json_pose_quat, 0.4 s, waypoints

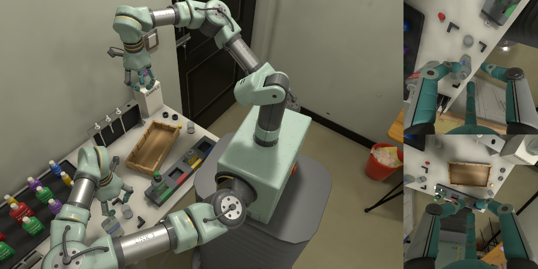R 502 -56 1271, 0 0 -100, -30 -95 0, 24, tips 0 -20 146, 17 10 146, -17 10 147. L 393 286 1075, -1 -1 -100, -64 -77 1, 44, tips 0 30 146, 26 -15 147, -26 -15 146. Base. Camera -90 533 1958, 33 -55 -77, -87 -50 -2
{"right": {"position": [0.502, -0.056, 1.271], "rotation": [0.001, -0.988, 0.151, 0.001], "gripper": 0.024, "thumb": [0.000, -0.020, 0.146], "index": [0.017, 0.010, 0.146], "middle": [-0.017, 0.010, 0.147]}, "left": {"position": [0.393, 0.286, 1.075], "rotation": [0.006, 0.941, -0.339, -0.002], "gripper": 0.044, "thumb": [0.000, 0.030, 0.146], "index": [0.026, -0.015, 0.147], "middle": [-0.026, -0.015, 0.146]}, "base": [0.000, 0.000, 0.000]}

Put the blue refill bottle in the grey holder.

{"right": {"thumb": [0.000, -0.020, 0.147]}, "left": {"position": [0.403, 0.333, 1.053], "rotation": [-0.001, 0.944, -0.330, 0.001]}}
